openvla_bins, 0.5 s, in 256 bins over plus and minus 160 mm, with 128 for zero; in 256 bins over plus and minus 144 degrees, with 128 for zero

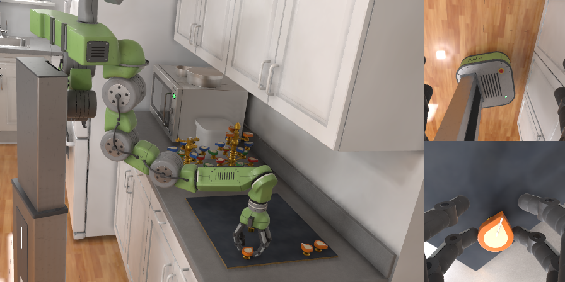R 126 355 1574, -13 93 34, 89 26 -37, 46, tips 18 -31 147, 18 31 147, -18 25 147, -18 -23 146. L -661 -77 2176, -13 93 35, 91 -2 41, 126, tips 18 74 147, 18 -74 147, -18 -74 147, -18 74 147. Base. Camera 893, 13 -93 -35

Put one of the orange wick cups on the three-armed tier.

125 101 131 129 120 125 93 128 128 128 128 128 128 128 128 128 128 128 128 128 128 128 128 128 128 255 128 128 128 128 128 128 128 128 128 128 128 128 128 128 128
